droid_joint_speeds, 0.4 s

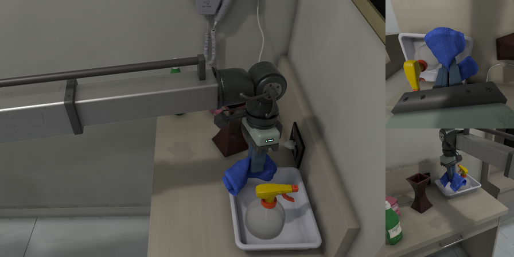R joints 54 92 150 244 -6 -92 -5, 563 -731 813, -8 -5 -100, 75 65 -10, 7. Camera -28 -860 1444, 67 33 -66, 45 -89 1

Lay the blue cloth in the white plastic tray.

[-0.01, -0.07, 0.036, 0.033, -0.10, 0.04, 0.51, 0.92]
